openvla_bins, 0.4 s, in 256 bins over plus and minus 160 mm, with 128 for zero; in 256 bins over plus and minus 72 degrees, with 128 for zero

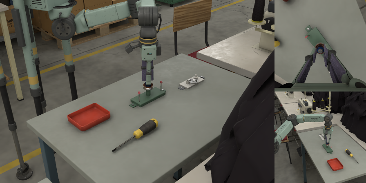R 42 -52 1349, 2 86 50, -8 -50 86, 21. Base. Camera 725, -2 -86 -50

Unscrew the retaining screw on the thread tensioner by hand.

128 128 128 130 199 170 46 128 128 128
